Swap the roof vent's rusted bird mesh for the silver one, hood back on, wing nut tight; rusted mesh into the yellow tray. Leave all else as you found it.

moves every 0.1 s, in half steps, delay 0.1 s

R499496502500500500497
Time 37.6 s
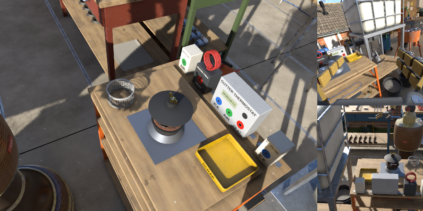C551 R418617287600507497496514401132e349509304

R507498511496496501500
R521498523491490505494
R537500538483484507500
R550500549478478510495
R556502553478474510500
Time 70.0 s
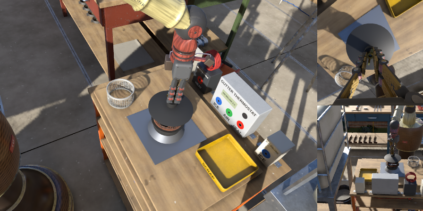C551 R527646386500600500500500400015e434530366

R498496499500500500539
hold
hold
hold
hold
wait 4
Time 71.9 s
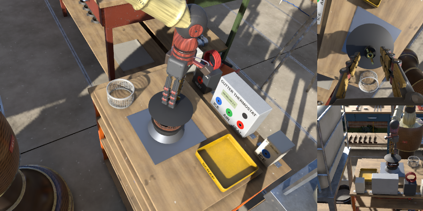C551 R527646386500600500431500427054e434530366

R499498498502604499500
R499498498500604500500
R497498497500602500500
R497496497500602500500
R497496497500602500500
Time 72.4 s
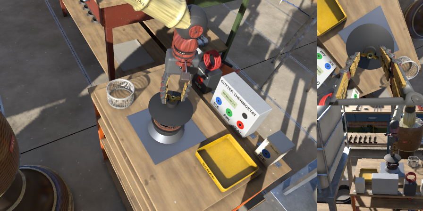C551 R527646386500600500401500515054e434531366

R498496499499602498460
R498498499499602498460
R497498497500600500460
R497496497500568500500
R499496498502524499460
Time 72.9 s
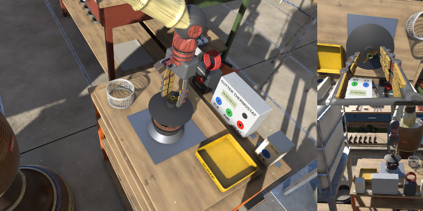C551 R527646386500600499453500588050e434531366

R499496498502470499460
R497496497500424500461
R499496496500402500500
R503496497500396500500
R500496500500396500500
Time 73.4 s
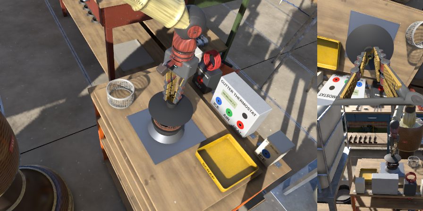C551 R527646386500600500416500555017e434531366

R498496499500396500500
R498494499500396500500
R498494499500396500500
R498494499500398500500
R496492499500398500500
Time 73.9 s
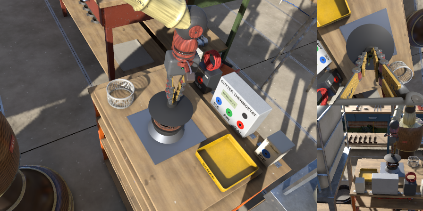C551 R527646386500600500404500471015e434531366

R496492499500396500500
R496490499500396500500
R496490499500398500500
R498494499501400502500
R498498499501432502500
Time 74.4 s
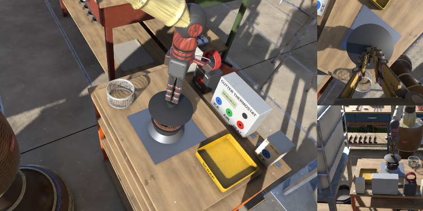C551 R527645386500600500470500405015e434530366

R498498499500472500500
hold
hold
R497478503
R495464512500498500500
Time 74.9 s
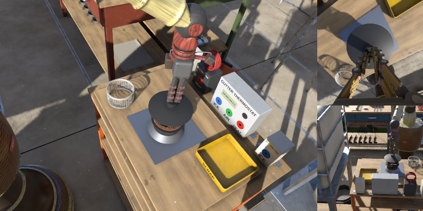C551 R527645386500600500500500400015e434530366

R489468536500496500500
R484490562500494500500
R486516585500494500500
R486534593500494500500
R484550587502492499500
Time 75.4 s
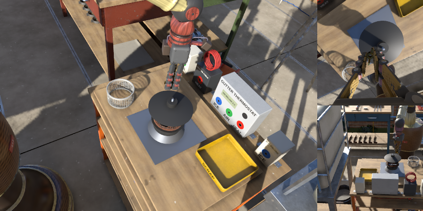C551 R524643402500600499505499400015e433531375

R482558579502492499500
R484568571502492499500
R487574566502492499500
R485580560502492499500
R487584557502492499500
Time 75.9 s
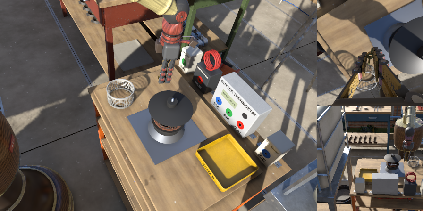C551 R520662423499600499512499401015e436544387

R487586553502492499500
R490584546501494498500
R491574529501496498500
R493560514
R497544503502498499500
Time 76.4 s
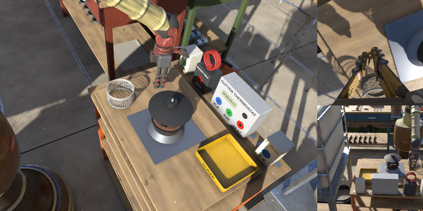C551 R518685435500600499518499402015e439559394

R498530499
R499518496
R497508497500500500513
hold
hold
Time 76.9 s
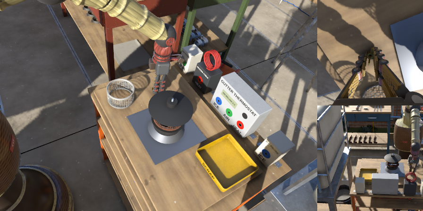C551 R518691435500600500519500402015e440563395

hold
hold
R499496498
hold
hold
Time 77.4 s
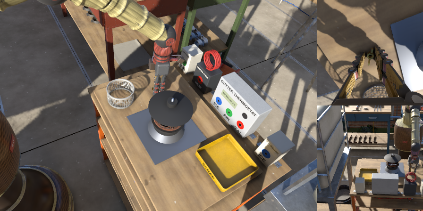C551 R518692435499600500519500402028e441563395

R499470498
R499444496501502498504
R498422486501504489500
R493418473500508484510
R494416464500512475500
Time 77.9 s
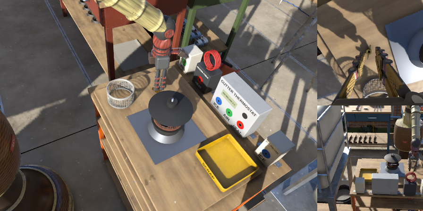C551 R517678433507600500515499401028e435549392

R495422460498514469517
R494420454497514468500
R493414450497516468514
R493414444499516467500
R492420440499516467507
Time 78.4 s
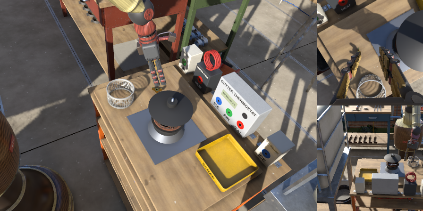C551 R516656420536593497501496400052e418526384

R491428434497516468500
R491434430497516468505
R490446418497514468500
R488458408498514469500
R493476413498516469500
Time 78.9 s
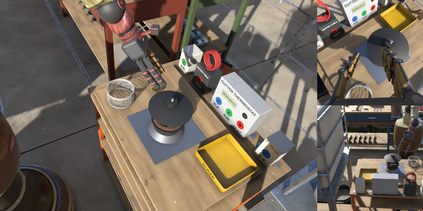C551 R513641400561578490486498401060e400518372

R504490429498514471500
R516508452499510480500
R523516471498508486503
R517512485
hold
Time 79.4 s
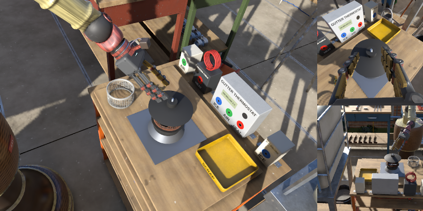C551 R517643389572567484478500402060e395527368

hold
R495496495
R497498497
hold
hold
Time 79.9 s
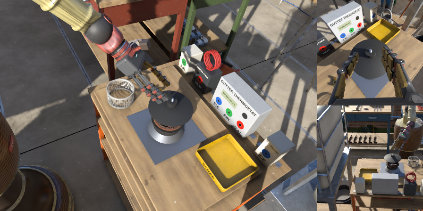C551 R517643388572567483478500403063e395527368

hold
hold
R509508494
R522522490
R528530488
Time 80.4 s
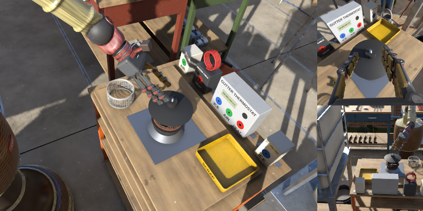C551 R518645388572567483478500403063e396528368

R526526489
R518518491
R512512492
R505504495
hold
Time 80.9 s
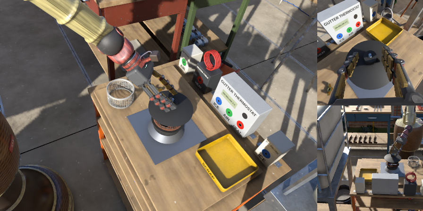C551 R525651386572567483478500403063e403534369

hold
R499496498499500498460
R499498498499500498460
R498498499500500500460
hold
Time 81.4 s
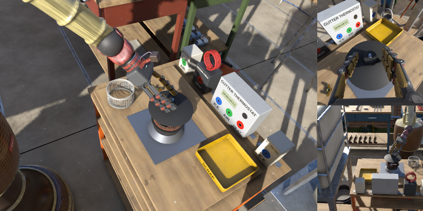C551 R525651386573567483478500403063e402535369

hold
R499496496
R499496496502500499460
R499496496502500499460
R497496497500500500460
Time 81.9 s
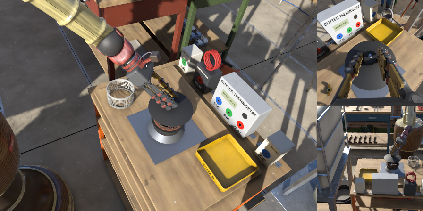C551 R525651386573567484478500403035e402534368

hold
hold
hold
hold
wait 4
R498472499
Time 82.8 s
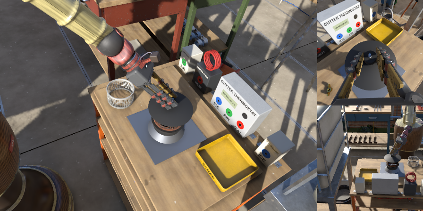C551 R525651386572567484478500403034e402534368

R498448499
R499432498
R499432496
R500434492500502500500
R502444483500504500500
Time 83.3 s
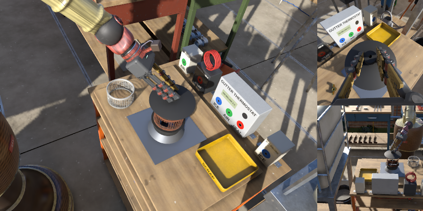C551 R525638386572567483478500403034e399524367

R506458455500508500500
R511472427500510500500
R514490405499510498500
R514506397499512498500
R512526399499512498500
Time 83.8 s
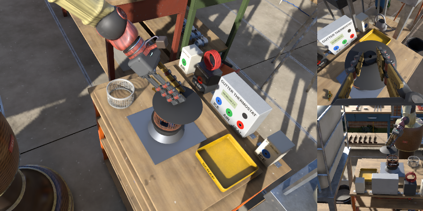C551 R527631372571567479471500404034e398520362

R512542408500512500500
R511560416500512500500
R508568423499512498500
R506576430499512498500
R505580434499512498500
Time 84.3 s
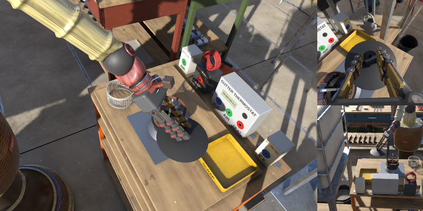C551 R531646346568567471460500408034e407533355

R506582438500514500500
R505584441500514500500
R506586447499512498500
R504586453499510498500
R500574469499506498500
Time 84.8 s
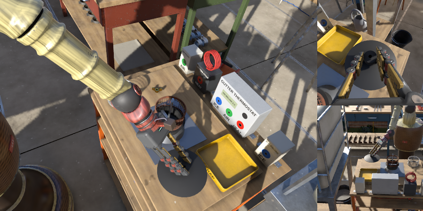C551 R534670330564567463449500414034e417551351

R497558482500504500500
R497544495
R498530501
R497518503
R497508503499500498514
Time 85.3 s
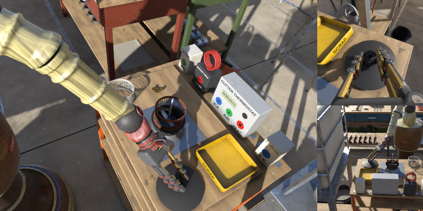C551 R535684326563567461447500415034e420561350

R496502501
hold
hold
hold
hold
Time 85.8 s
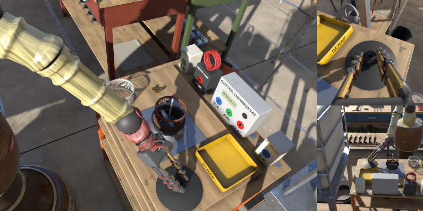C551 R534685326563567461447500415036e420561350

hold
hold
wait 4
R499496502
hold
hold
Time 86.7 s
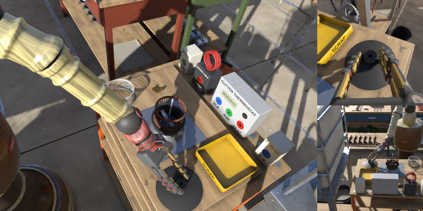C551 R535685327563567461447500415048e420561350

hold
R498472499e494494500
R494446502500498500510e482476501
R481430513500496500500
R464430526499494498527
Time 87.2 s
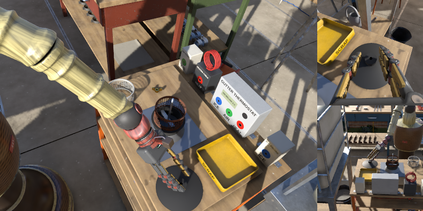C551 R533676328564567462448500414048e415555351

R446436539499490498500
R433438551498488499540
R428444565498488499500
R433450574499488498540
R442456586499488498500
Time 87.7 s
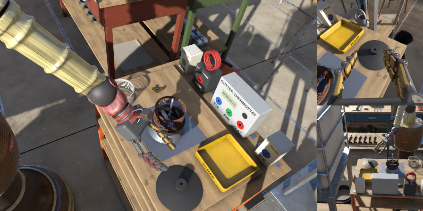C551 R518662341569565467457500410075e399544353

R453462595499488498533
R466470603499488498500
R473474607499486498526
R480478611499486498500
R488480609499486496517
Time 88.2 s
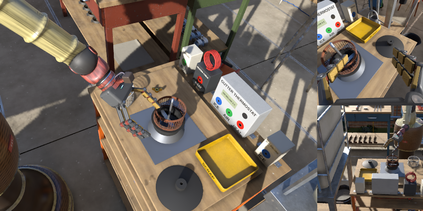C551 R508654367574562475468500405119e388536360

R495488603499486496500
R503494588499486498500
R513504555500490500500
R518512522
R514508505502498499500
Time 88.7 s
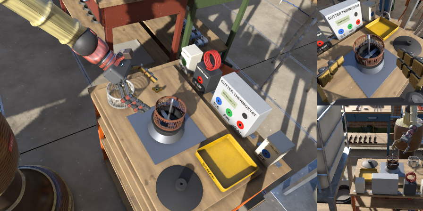C551 R509654390577561481477499403132e390537369

R504500499501498498500
hold
hold
hold
hold
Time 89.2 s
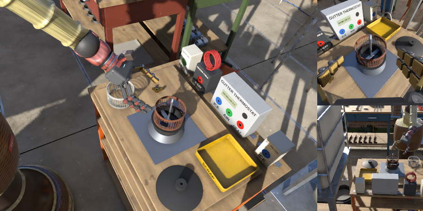C551 R510654390578560482478500402132e390538368

hold
R499498496
hold
R499496496
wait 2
R511512493
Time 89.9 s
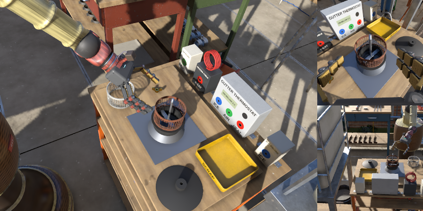C551 R510654390578560482478500402132e390538368

R526526489
R541538483
R549540483
R549540483
R548536485
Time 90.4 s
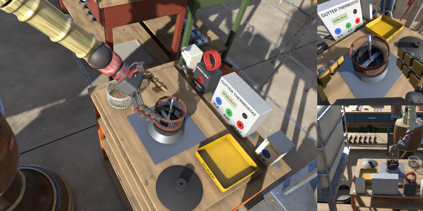C551 R520663387578561482478500403132e398546369

R538528488
R528520490
R515506494
R503498497
hold
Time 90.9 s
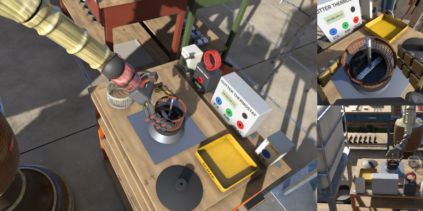C551 R529670385578560482478500403132e406553370

R498496499500500500478
hold
hold
hold
hold
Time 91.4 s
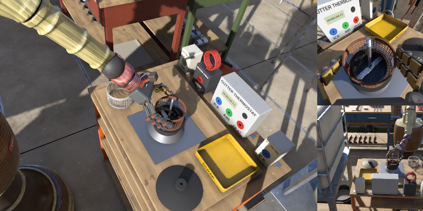C551 R528670385578560482478500403119e406553370

hold
hold
hold
R499496496500500500494
hold
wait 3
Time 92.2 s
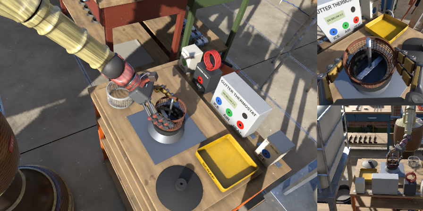C551 R529670385578560482478500402114e406553370

hold
R497470497
R497438497
R497408497
R499392498
R500390500
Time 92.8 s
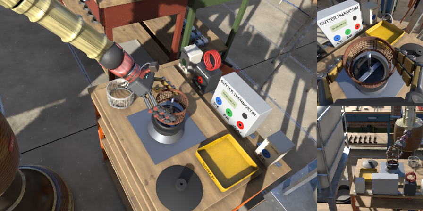C551 R528653385578560482478500402114e402541368

R503398497
R517414487
R536432474500502500500
R557460458
R573484449500502500500
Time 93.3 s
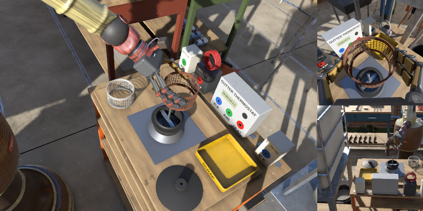C551 R536633380577561482477500403114e403529365

R579512441
R579534441501502498500
R574550445501504498500
R571556448
R567564449499502498500
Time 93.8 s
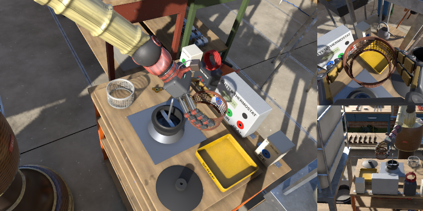C551 R558644366576561480475500403114e420541362

R567568449499502498500
R566570451499502498500
R562572454499502498500
R559574457501502498500
R552574461501502498500
